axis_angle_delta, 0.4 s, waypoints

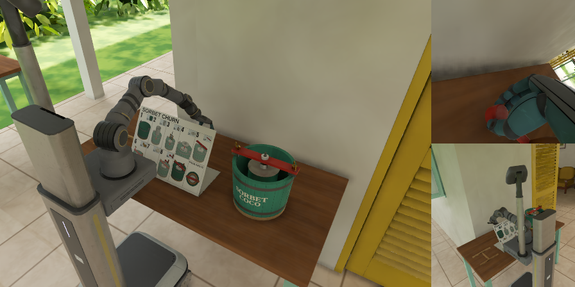R 615 -60 770, 0 0 -100, 43 -90 0, 19, tips 13 22 104, 18 53 105, 3 54 105. Base. Camera -539 -833 1700, 69 43 -59, 53 -85 1

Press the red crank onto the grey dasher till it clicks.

position: -2.2 -3.8 11.9; rotation: -0.06 0.10 0.99 11.5; gripper: 0.4; thumb: 0.2 2.5 -0.9; index: -0.1 -1.7 -0.7; middle: 0.1 -0.9 -0.4
